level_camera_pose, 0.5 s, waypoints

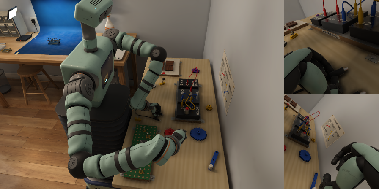R 106 656 477, 19 95 23, 61 -30 73, 14, tips 14 21 90, 14 58 91, 5 37 63. L 55 909 884, 45 87 -22, -43 0 -90, 2, tips 15 -27 90, 16 -48 91, 5 -36 61. Base. Camera 907, -4 64 77, 100 6 0
R526664369519595523561470573014t500500500i500500500m500500500 L514727471545587478457500410002t500500500i500500500m500500500 B500500500

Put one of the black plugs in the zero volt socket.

Rt500499500 L514724471545587478457500410000t500496499i500504499m500500494
